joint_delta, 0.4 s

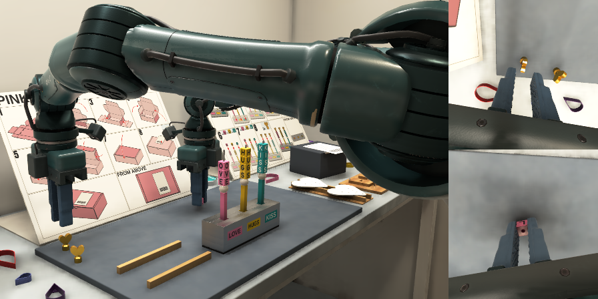R joints 94 4 -115 51 -71 73 27, 583 -46 36, 0 0 -100, 28 -96 0, 13. L joints 100 26 -121 53 114 -74 104, 615 261 74, 1 -1 -100, -99 13 -1, 21. Torso joints 338. Base. Camera -101 686 370, 63 -75 -22, -76 -65 1

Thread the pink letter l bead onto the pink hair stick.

R610516510630541542636496 B500500500
